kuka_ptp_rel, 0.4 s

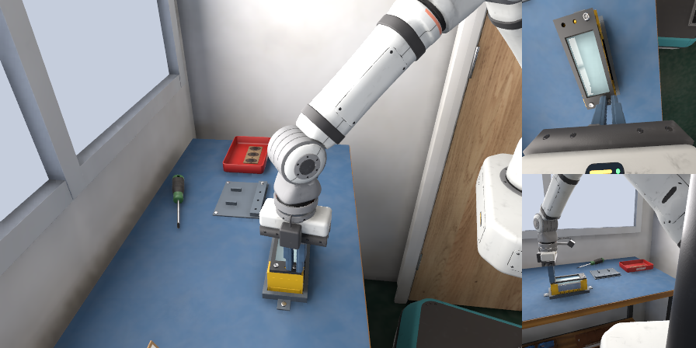R joints -44 42 93 0 46 127, 478 407 881, -1 -1 -100, -99 -13 1, 8. Torso joints 493. Camera 318 852 1371, 38 -76 -54, -90 -43 -3

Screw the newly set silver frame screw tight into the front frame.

PTP_REL {A1 0.08, A2 -0.01, A3 0.01, A4 0.23, A5 0.00, A6 8.04}
GRIP(0.0)
